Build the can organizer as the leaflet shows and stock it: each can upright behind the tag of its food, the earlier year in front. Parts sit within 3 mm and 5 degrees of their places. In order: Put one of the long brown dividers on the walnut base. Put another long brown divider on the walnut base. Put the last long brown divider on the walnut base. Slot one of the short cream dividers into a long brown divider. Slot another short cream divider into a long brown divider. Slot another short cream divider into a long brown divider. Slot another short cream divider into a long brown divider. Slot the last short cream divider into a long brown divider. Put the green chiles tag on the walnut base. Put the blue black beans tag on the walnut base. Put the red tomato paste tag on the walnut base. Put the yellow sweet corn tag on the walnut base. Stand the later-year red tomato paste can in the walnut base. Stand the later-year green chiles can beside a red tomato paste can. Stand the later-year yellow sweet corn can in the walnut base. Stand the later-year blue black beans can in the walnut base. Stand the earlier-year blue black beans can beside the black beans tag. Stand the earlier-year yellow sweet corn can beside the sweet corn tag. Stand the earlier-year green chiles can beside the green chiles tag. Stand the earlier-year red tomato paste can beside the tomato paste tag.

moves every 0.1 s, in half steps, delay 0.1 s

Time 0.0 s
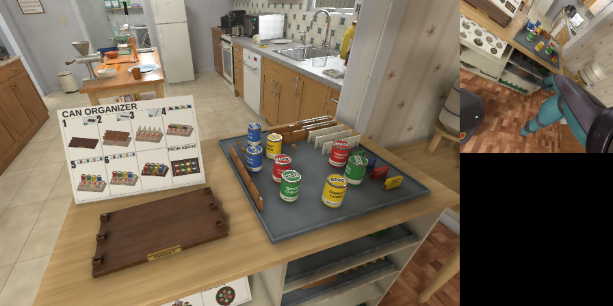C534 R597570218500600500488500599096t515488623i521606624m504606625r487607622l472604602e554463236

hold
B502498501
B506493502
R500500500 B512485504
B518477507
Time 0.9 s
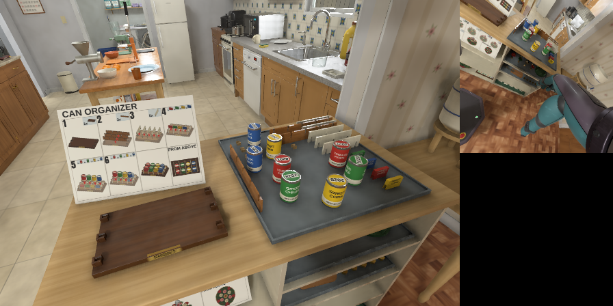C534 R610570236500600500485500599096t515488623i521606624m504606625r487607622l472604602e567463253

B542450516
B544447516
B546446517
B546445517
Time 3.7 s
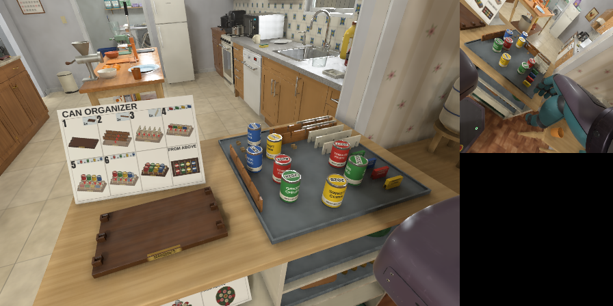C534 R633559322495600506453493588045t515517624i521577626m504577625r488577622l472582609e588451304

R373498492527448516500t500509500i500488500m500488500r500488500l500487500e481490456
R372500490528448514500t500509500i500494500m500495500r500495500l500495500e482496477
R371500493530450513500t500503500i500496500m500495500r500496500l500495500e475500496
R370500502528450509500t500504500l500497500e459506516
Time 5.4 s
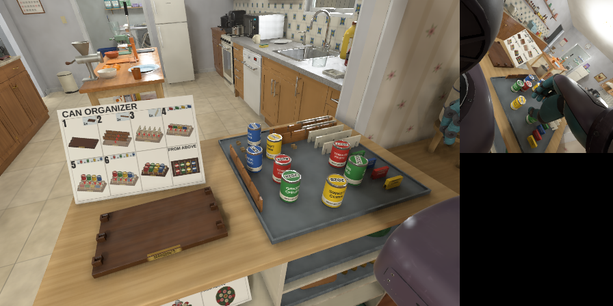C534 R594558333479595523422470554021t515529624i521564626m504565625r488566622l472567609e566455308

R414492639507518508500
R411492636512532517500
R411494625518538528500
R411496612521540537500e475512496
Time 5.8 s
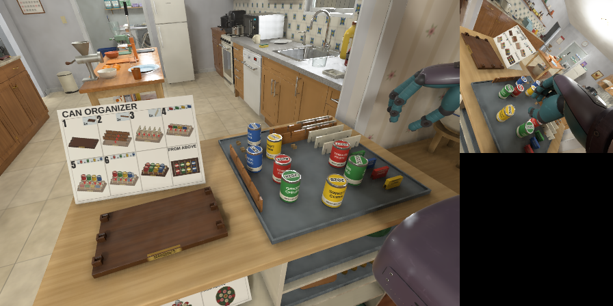C534 R581557354477594527428465560021t515529625i521564626m504565625r488566622l472567609e553460307

R410498602518540542500e482510502
R407500595515542544500e474512498
R405500583505546539500e468506468
R408500571494550534500e468500437
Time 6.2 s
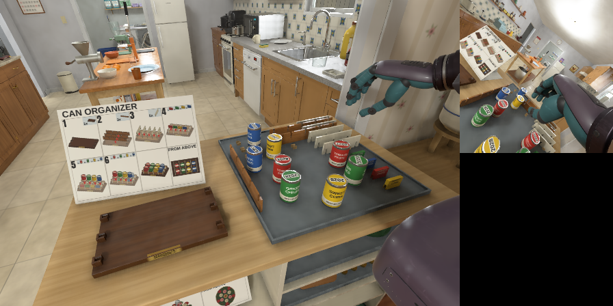C534 R566557370466585540451447569021t515529625i521564626m504565625r488566622l472567609e549461306

R414498557486554528500e474490405
R420498546480554522500e486486389
R427498535474556517500e493488384
R434498529471556514500
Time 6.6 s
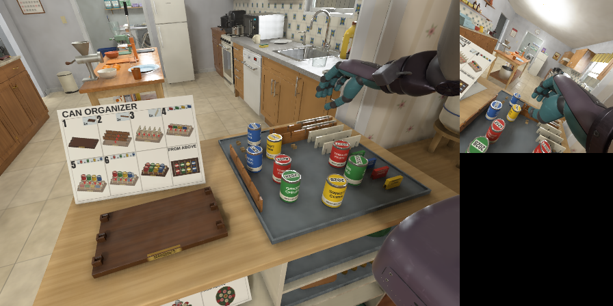C534 R553557380466583544478448582021t515529625i521564626m504565625r488566622l472567609e546460292

R438498523470556510500
R441500520468556506500
R443500517470556504500
R444498517469556502500
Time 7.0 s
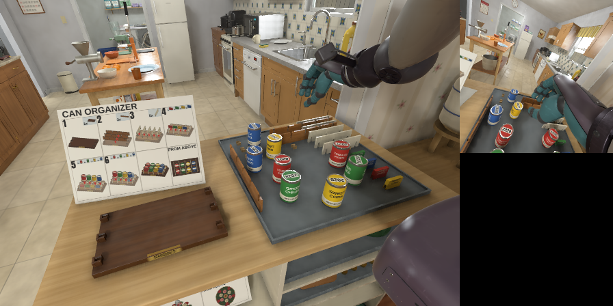C534 R543557384474588539506461592021t515529625i521564626m504565625r488566622l472567609e544461278

R444498515469554502500
R445498512470554499500
R449500511470554499500
R449500511470554498500
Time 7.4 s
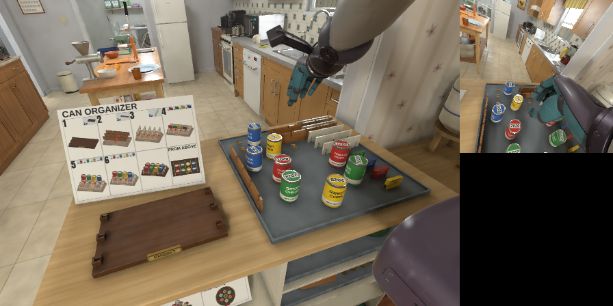C534 R535557387483594531533476591021t515529625i521564626m504565625r488566622l472567609e535468271

R451500510470554498500
R451500510471554495500
R452502508471556495500
R450502508473556494500
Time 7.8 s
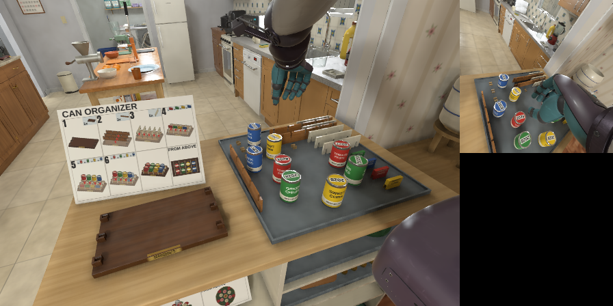C534 R527557388492598520558489581021t515529625i521564626m504565625r488566622l472567609e526476274

R448502509473556496500
R446502510475556496500
R438502510478552497500
R432504510480546498500
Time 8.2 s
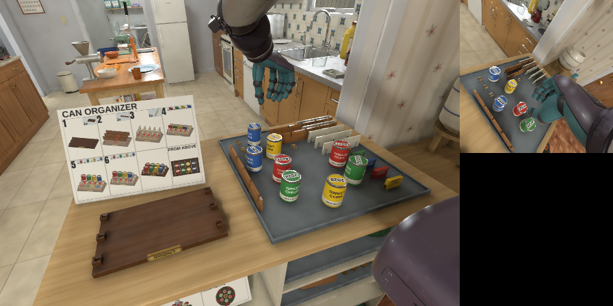C534 R519558389498600508579497561021t515529625i521564626m504565625r488566622l472567609e518485284

R436502509485534499500
R445502506
R465500503496510499500
hold
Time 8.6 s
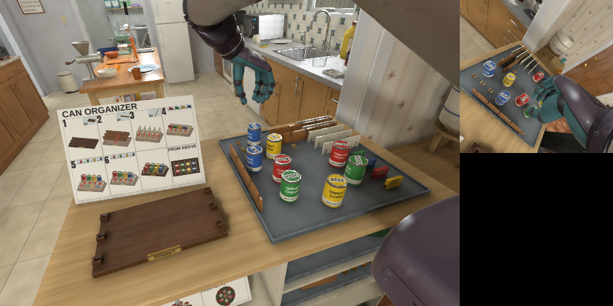C534 R509559391500600500589500546021t515529625i521564626m504565625r488566622l472567609e514491292

hold
hold
hold
hold
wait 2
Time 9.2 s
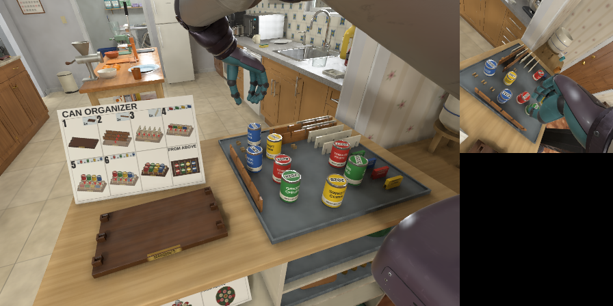C534 R508559391500600500589500545021t515529625i521564626m504565625r488566622l472567609e514492293

R503496497
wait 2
R504500499
R504510499e503508501
R504522499e503522503
R504536499e503538501
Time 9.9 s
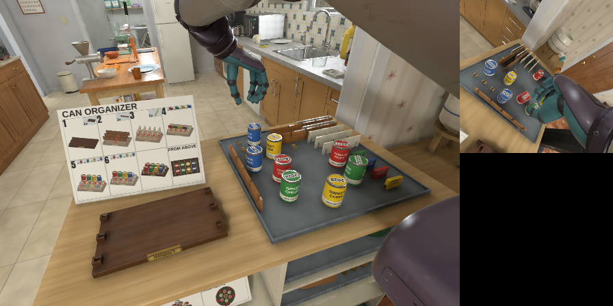C534 R508559391500600500589500545021t515529625i521564626m504565625r488566622l472567609e514493293

R504550499e500552500
R504562499e498560501
R504570499e496564501
R503566497e498562501
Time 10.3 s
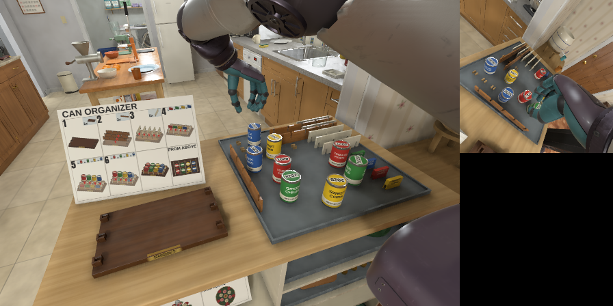C534 R508567391500600500589500545021t515529625i521564626m504565625r488566622l472567609e514501293

R503562497e498562501
R503558497e498562501
R504558499e498562501
R504556499e498560501
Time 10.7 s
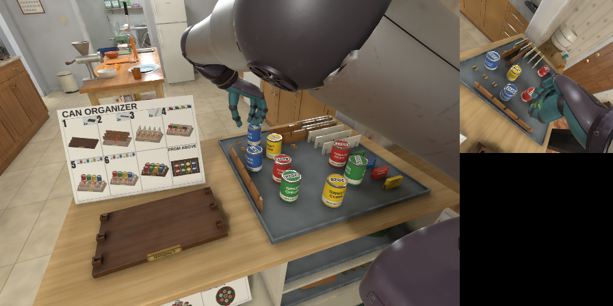C534 R508577391500600500589500545021t515529625i521564626m504565625r488566622l472567609e514510293

R502554499e501558502
R502554499e501558502
R501556497e500560500
R504558499e500560500
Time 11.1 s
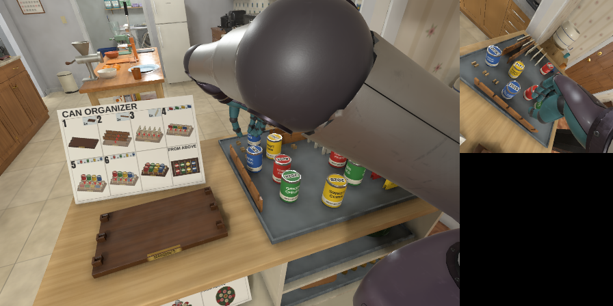C534 R508586391500600500589500545021t515529625i521564626m504565625r488566622l472567609e514519293

R504560499e498562501
R504556499e500560500
R504558499e500562500
R501558497e500562500
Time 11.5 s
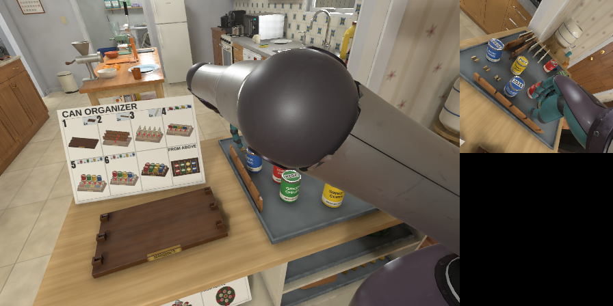C534 R508595391500600500589500545021t515529625i521564626m504565625r488566622l472567609e514528293

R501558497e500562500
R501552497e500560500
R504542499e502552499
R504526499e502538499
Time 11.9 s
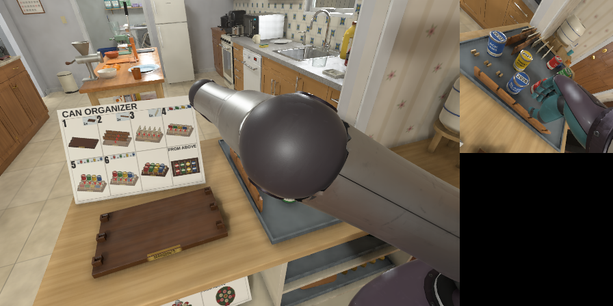C534 R508604391500600500589500545021t515529625i521564626m504565625r488566622l472567609e514537293

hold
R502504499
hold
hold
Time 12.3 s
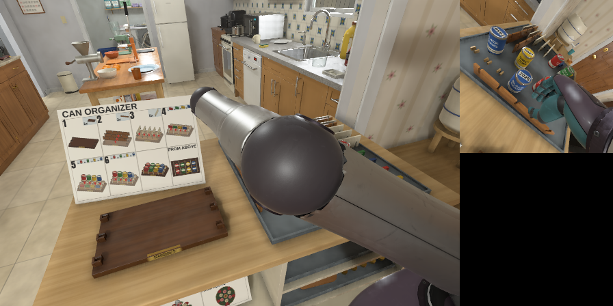C534 R508606391500600500589500545021t515529625i521564626m504565625r488566622l472567609e514539293

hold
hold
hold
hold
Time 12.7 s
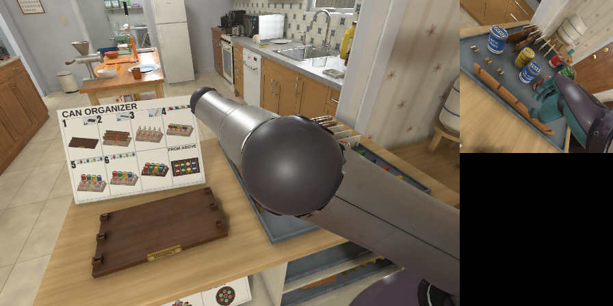C534 R508606391500600500589500545021t515529625i521564626m504565625r488566622l472567609e514540293

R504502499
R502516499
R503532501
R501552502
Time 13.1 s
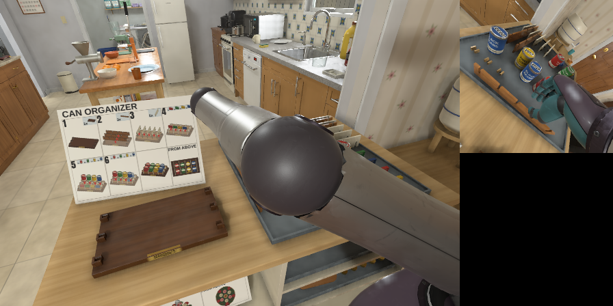C534 R508607391500600500589500545021t515529625i521564626m504565625r488566622l472567609e514540293

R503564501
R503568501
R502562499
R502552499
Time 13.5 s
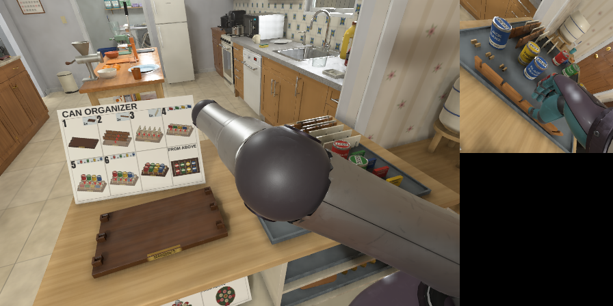C534 R508617391500600500589500545021t515529625i521564626m504565625r488566622l472567609e512544295

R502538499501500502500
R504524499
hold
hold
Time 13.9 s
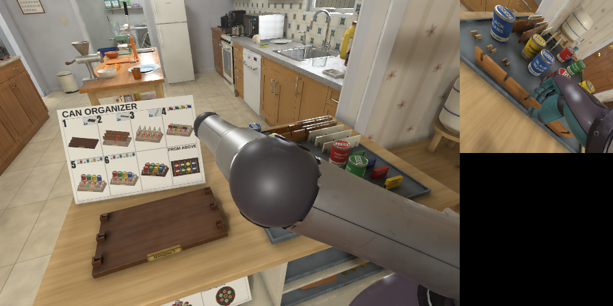C534 R507623391500600500589500545021t515529625i521564626m504565625r488566622l472567609e511546295

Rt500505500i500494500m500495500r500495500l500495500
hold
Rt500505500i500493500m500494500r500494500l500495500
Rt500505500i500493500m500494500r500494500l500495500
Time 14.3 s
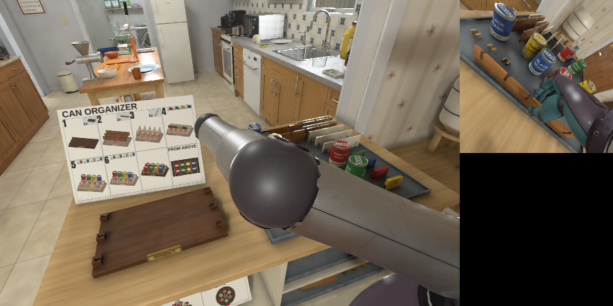C534 R508623391500600500589500545012t515533625i521559626m504560626r488561622l472563609e511546295

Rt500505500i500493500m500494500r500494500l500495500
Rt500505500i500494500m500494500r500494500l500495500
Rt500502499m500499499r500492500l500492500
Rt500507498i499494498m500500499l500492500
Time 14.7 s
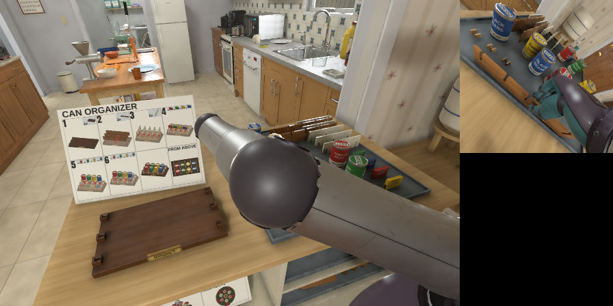C534 R508623391500600500589500545003t515536625i521555627m504553626r487554622l472557609e511546295

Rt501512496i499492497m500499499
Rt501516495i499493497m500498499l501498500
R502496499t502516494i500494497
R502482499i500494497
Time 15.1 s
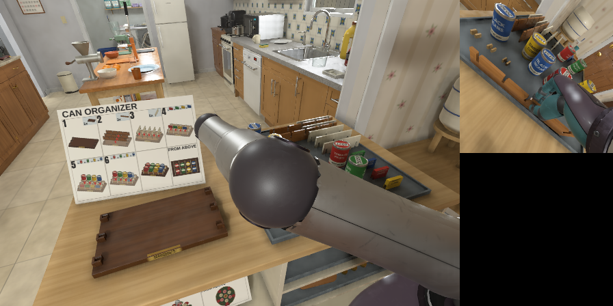C534 R508623391500600500589500545002t515535625i521552626m504552624r487549622l472550609e511546295

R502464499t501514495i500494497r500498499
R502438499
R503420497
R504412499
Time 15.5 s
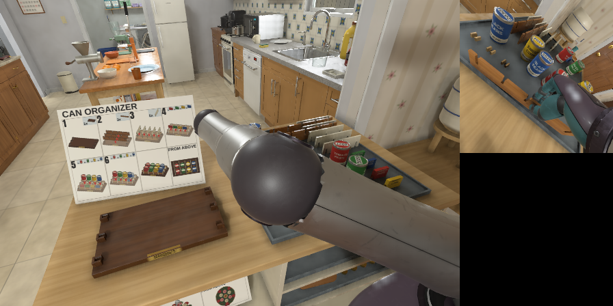C534 R507618391500600500589500545002t515535625i521552626m504552624r487549622l473550609e512543294

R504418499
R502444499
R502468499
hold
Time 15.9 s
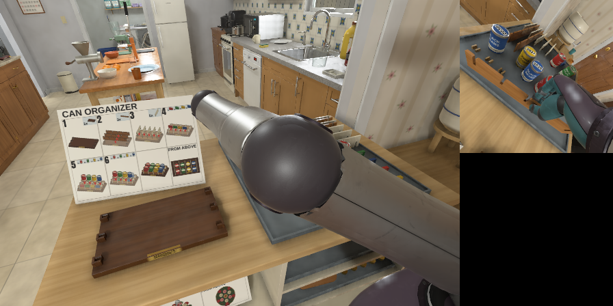C534 R508607391500600500589500545002t515535625i521552626m504552624r487549622l473550609e515539294

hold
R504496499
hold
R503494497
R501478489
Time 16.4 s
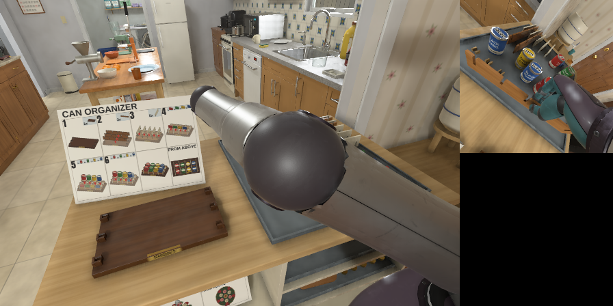C534 R508606391500600500589500545002t515535625i521552626m504552624r487549622l473550609e515539294

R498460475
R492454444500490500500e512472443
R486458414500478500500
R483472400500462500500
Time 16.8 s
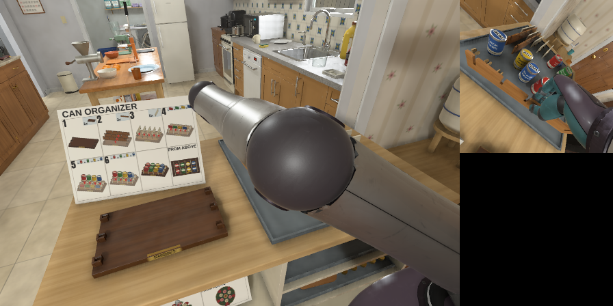C534 R507601387500600500588500547002t515535625i521552626m504552624r487549622l473550609e517535287

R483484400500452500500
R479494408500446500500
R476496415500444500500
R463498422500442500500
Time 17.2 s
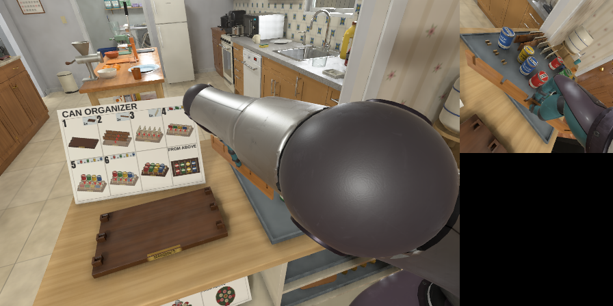C534 R503598372499600500574500567002t515535625i521552626m504552624r487549622l473550609e524527272

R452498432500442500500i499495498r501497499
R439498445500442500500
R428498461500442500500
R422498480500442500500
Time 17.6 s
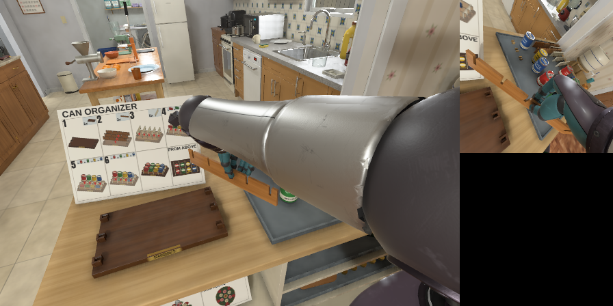C534 R496598362500600500551500586002t515535625i521552626m504552624r487549622l473550609e530522264

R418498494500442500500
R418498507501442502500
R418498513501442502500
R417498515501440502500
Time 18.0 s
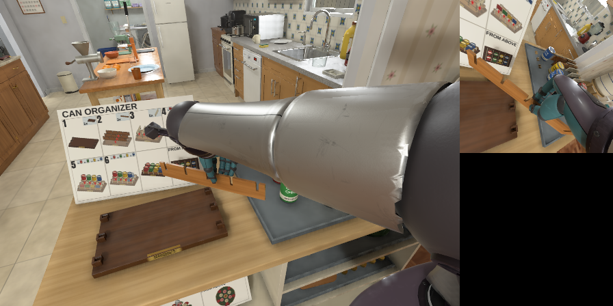C534 R483598361500600500522500598002t515535625i520552626m504552624r487549622l473550609e532520267

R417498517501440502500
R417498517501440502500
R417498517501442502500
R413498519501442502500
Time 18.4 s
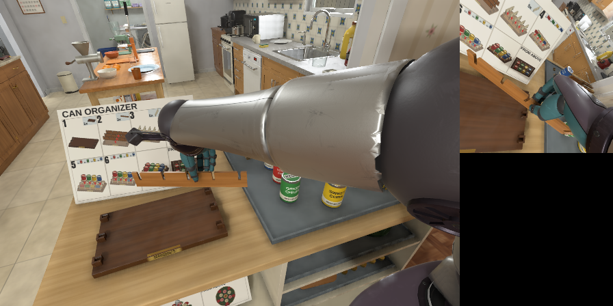C534 R470599364500600500490500600002t515535625i520552626m504552624r487549622l473550609e531518275

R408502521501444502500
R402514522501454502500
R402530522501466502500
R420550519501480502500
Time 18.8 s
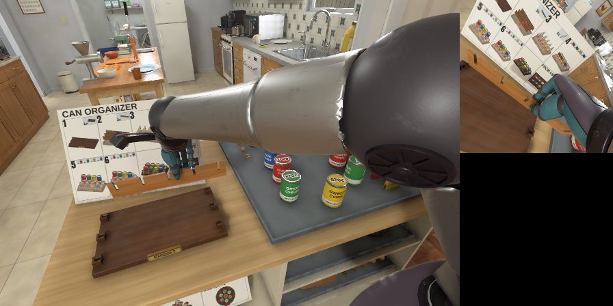C534 R456600367500600500463500593002t515535625i520552626m504552624r487549622l473550609e528521285

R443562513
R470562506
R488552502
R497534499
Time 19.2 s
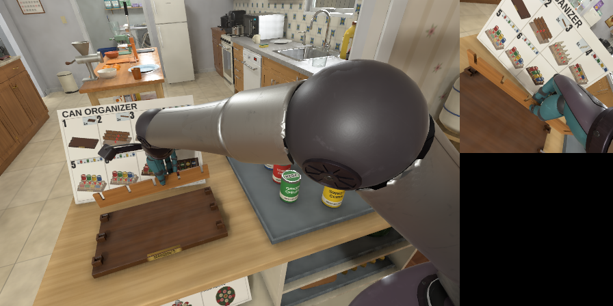C534 R446609369500600500457500590002t515535625i520552626m504552624r487549622l473550609e522528289

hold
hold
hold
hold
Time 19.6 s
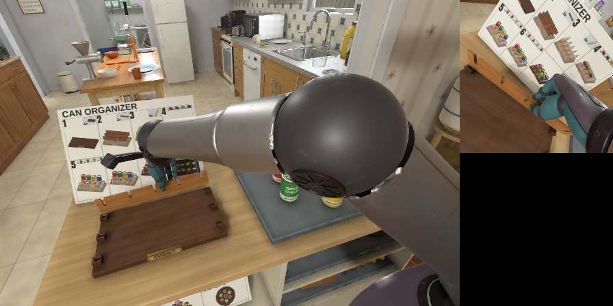C534 R446612369500600500457500590002t515535625i520552626m504552624r487549622l473550609e522528289

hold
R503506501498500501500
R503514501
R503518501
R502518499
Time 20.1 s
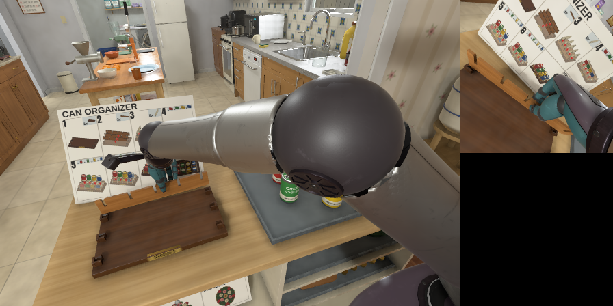C534 R446614369500600499457501590002t515535625i520552626m504552624r487549622l473550609e521529289

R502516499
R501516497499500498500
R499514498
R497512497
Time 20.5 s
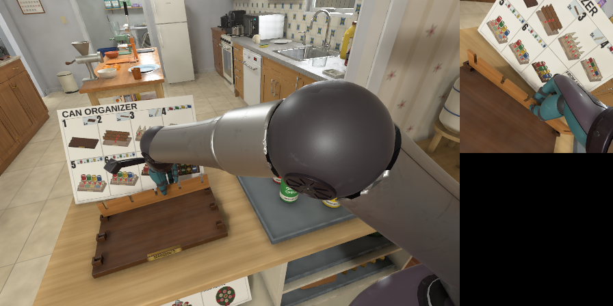C534 R446617369500600499457501590002t515535625i520552626m504552624r487549622l473550609e520530290

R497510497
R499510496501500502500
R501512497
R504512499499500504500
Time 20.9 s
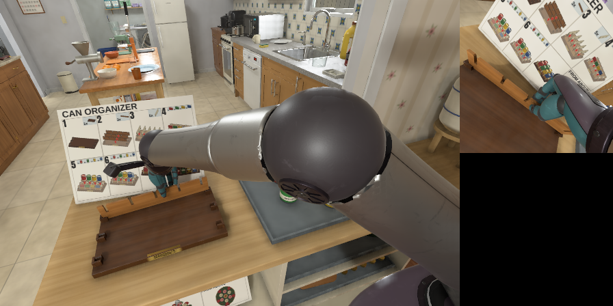C534 R445619369500600499457501591002t515535625i520552626m504552624r487549622l473550609e519532290

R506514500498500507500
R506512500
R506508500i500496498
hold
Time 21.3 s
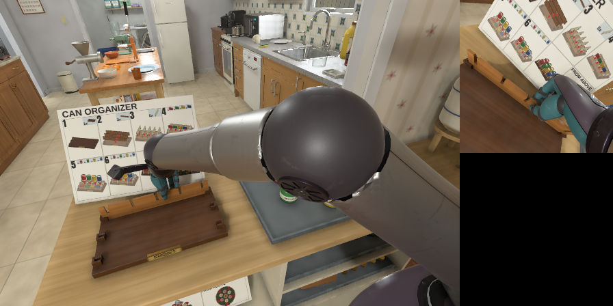C534 R445621369497600498457501591002t515535625i521552626m504552624r487549622l473550609e519531290

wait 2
Rt501511497i500497499r500498499
Rt500504499i500499500r500499500
Rt500499500i500501500m500501500r500501500l500501500
Rt500497500i500503501m500504500r500504500l500504500
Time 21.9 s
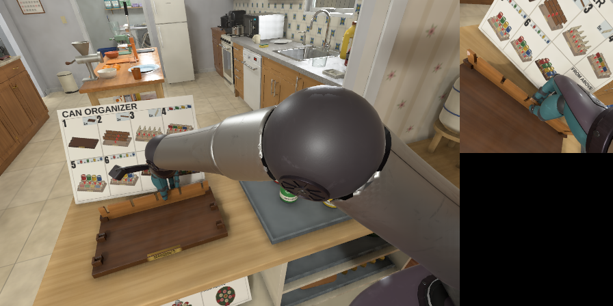C534 R446621369497600498457500590003t515534625i521553626m504552624r487549622l473551609e519531291

Rt500495499i500508501m500506500r500506500l500505500
Rt500493499i500515500m500509501r500511500l500511500
Rt500496500m500507501r501509500
Rt500500501i500506498m500505501r500508499
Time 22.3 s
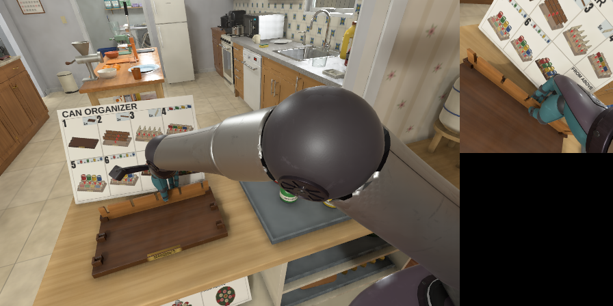C534 R446621369497600498457501591020t515528624i521563627m504561625r487559622l473560609e519531291

Rt500503500i500500498r500505500l500505500
Ri500498499r500503500l500504500
R502496499
R502478499e500496494
